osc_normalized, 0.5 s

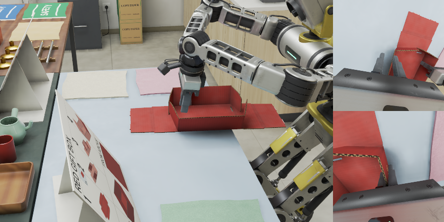R 452 -73 18, 0 6 -100, -8 -99 -6, 2. L 517 166 132, 12 -16 -98, -8 -98 15, 24. Base. Camera 753 1302 739, -14 -87 -48, -99 16 -1

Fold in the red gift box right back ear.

[0.000, 0.000, 0.000, 0.000, 0.000, 0.000, 1.00, -0.215, 0.286, 0.075, 0.077, -0.025, 0.047, 0.40, 0.000, 0.000, 0.000]
